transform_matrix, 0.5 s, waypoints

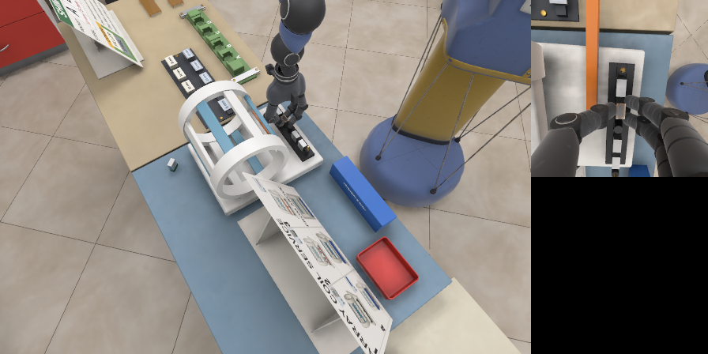R 573 -620 75, -1 1 -100, -77 64 2, 9, tips 0 -15 177, 15 17 178, -15 16 178. Base. Camera 1131 -470 844, -41 -16 -90, -34 94 -1
matrix: -0.638 -0.770 -0.014 0.573 -0.770 0.638 0.013 -0.620 -0.001 0.019 -1.000 0.075; gripper: 0.009; thumb: 0.000 -0.015 0.177; index: 0.015 0.017 0.178; middle: -0.015 0.016 0.178
base: 0.000 0.000 0.000

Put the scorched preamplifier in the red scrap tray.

matrix: -0.651 -0.759 -0.005 0.578 -0.759 0.651 0.009 -0.613 -0.004 0.009 -1.000 0.130; gripper: 0.000; thumb: 0.000 -0.003 0.172; index: 0.015 0.007 0.174; middle: -0.015 0.007 0.175
